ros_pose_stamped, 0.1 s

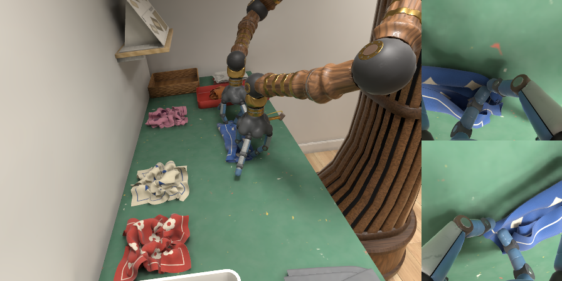R 577 -108 17, 9 4 -99, 92 39 10, 13, tips 0 -5 176, 146 0 158, 0 28 180, -146 0 158. L 546 165 15, 7 -4 -100, -85 52 -8, 0, tips 0 3 174, 146 0 158, 0 -17 175, -146 0 157. Base. Camera 705 1048 644, -1 -85 -52, -99 7 -10
right_pose: {position: {x: 0.5771, y: -0.1081, z: 0.0174}, orientation: {x: 0.551, y: 0.833, z: 0.043, w: 0.029}}
right_gripper: {position: 0.0134}
right_thumb: {thumb_x: 0.0000, thumb_y: -0.0052, thumb_z: 0.1762}
right_index: {index_x: 0.1458, index_y: -0.0002, index_z: 0.1575}
right_middle: {middle_x: 0.0003, middle_y: 0.0278, middle_z: 0.1799}
right_ring: {ring_x: -0.1459, ring_y: -0.0002, ring_z: 0.1575}
left_pose: {position: {x: 0.5456, y: 0.1655, z: 0.0149}, orientation: {x: -0.489, y: 0.872, z: -0.034, w: 0.020}}
left_gripper: {position: 0.0000}
left_thumb: {thumb_x: 0.0000, thumb_y: 0.0025, thumb_z: 0.1738}
left_index: {index_x: 0.1457, index_y: 0.0000, index_z: 0.1576}
left_middle: {middle_x: 0.0000, middle_y: -0.0171, middle_z: 0.1750}
left_ring: {ring_x: -0.1458, ring_y: -0.0001, ring_z: 0.1574}
base: {forward: 0.0000, left: 0.0000, turn_left: 0.000}

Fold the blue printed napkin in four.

right_pose: {position: {x: 0.5774, y: -0.1080, z: 0.0165}, orientation: {x: 0.551, y: 0.833, z: 0.042, w: 0.028}}
right_gripper: {position: 0.0163}
right_thumb: {thumb_x: 0.0000, thumb_y: -0.0057, thumb_z: 0.1758}
right_index: {index_x: 0.1461, index_y: -0.0002, index_z: 0.1572}
right_middle: {middle_x: 0.0005, middle_y: 0.0304, middle_z: 0.1813}
right_ring: {ring_x: -0.1465, ring_y: -0.0003, ring_z: 0.1571}
left_pose: {position: {x: 0.5460, y: 0.1655, z: 0.0146}, orientation: {x: -0.489, y: 0.872, z: -0.034, w: 0.020}}
left_thumb: {thumb_x: 0.0000, thumb_y: 0.0012, thumb_z: 0.1730}
left_index: {index_x: 0.1460, index_y: 0.0000, index_z: 0.1573}
left_middle: {middle_x: 0.0000, middle_y: -0.0058, middle_z: 0.1702}
left_ring: {ring_x: -0.1459, ring_y: -0.0001, ring_z: 0.1573}
base: {forward: -0.0001, left: 0.0001, turn_left: 0.000}
